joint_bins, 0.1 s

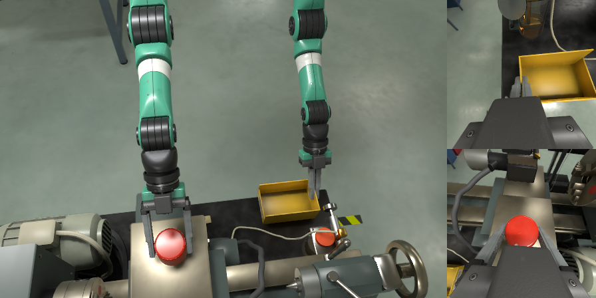R joints 1 59 28 0 -43 0, 678 -218 1081, 70 -2 -72, -3 -100 1, 66. L joints -2 25 45 -2 -30 2, 523 181 872, 64 -1 -77, -2 -100 0, 2. Torso joints 436. Base. Camera 878 -145 1816, -50 8 -86, 14 99 1

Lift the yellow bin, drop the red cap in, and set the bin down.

128 128 128 128 128 128 204 128 126 133 128 124 128 0 128 128 128 128
